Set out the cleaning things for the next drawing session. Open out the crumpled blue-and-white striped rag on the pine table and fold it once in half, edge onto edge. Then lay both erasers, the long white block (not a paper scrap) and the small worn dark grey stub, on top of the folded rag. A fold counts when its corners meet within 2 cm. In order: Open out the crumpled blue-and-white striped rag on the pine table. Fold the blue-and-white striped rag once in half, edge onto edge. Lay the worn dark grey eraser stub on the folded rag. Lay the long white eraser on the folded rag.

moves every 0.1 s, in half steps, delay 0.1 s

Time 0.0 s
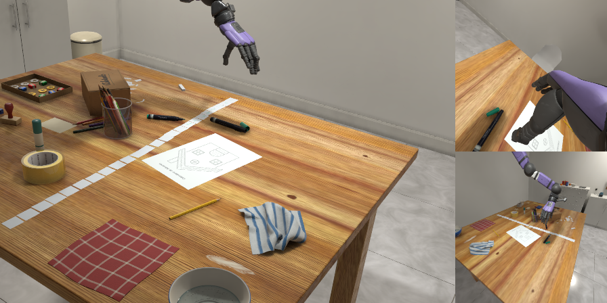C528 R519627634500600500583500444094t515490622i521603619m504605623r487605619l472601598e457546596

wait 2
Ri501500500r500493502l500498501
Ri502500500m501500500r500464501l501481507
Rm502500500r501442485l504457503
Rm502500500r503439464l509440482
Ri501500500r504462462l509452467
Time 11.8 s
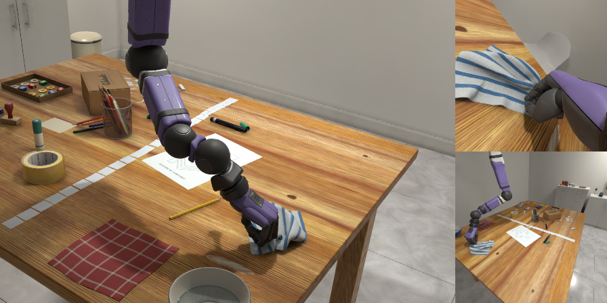C528 R529680483500600500598500480000t516543620i523557622m506555621r492531576l482532568e458598545

Rt499492502m500505502r500501502
Rt499491503i501503501m500506503
Rt498490503i501504501m500507503
R494506503t498489503m501508503
R483506505t498488504i501505501m501509504
R467504510t498488504
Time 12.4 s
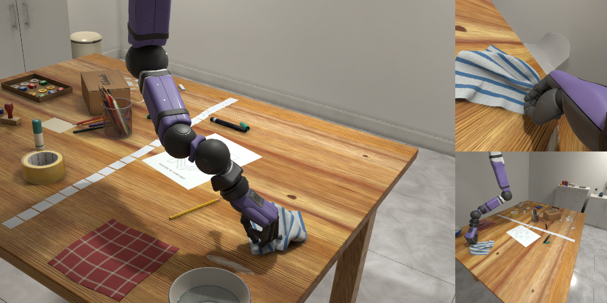C528 R528680483501600499598499480003t516540620i524558622m506557622r492532578l482532570e458598545

R454506515t498489504m500507503
R448508516t499490503i500499500
R446508516
R447508518t500490502
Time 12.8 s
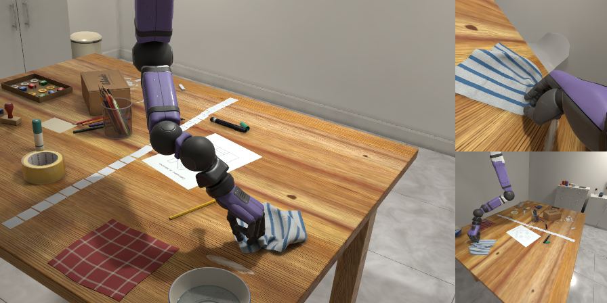C528 R518680485501600499598499479009t514537622i524560622m506560623r492532578l482532570e462596553

R452508517t501490502i499499500
R460504514
R475488509m501504501
R495468505t501491502
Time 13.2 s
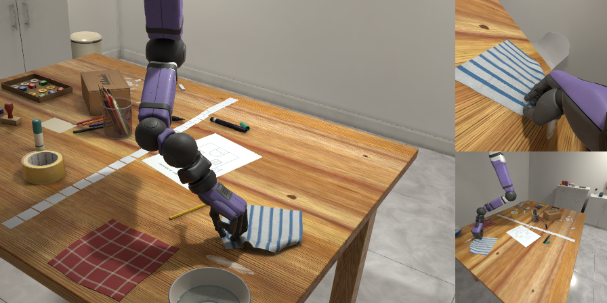C528 R511680488500600499598499479013t514533623i523560622m506562624r492532578l482532570e468596556

R520446506502496502500t501502500m500498499
R539436511500494500500t500507499m499496499
R558444513500492500500t500508498m499496499
R570454517502490500500
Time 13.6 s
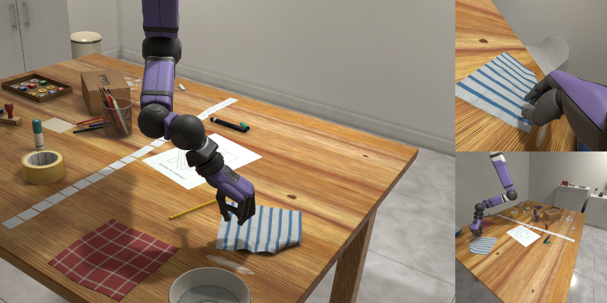C528 R516668490500600500598500482013t515532623i523559622m506561624r492532578l482532570e465595558

R576458514500488500500
R575462518500488498500
R560470517500490498500
R541478511500494500500
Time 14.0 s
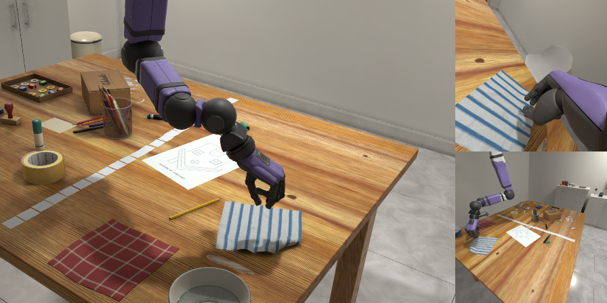C528 R532659493500600500600500491009t515536622i523559622m506560623r492532578l482532570e454596550

R519488504500496500500
hold
R500500500
hold
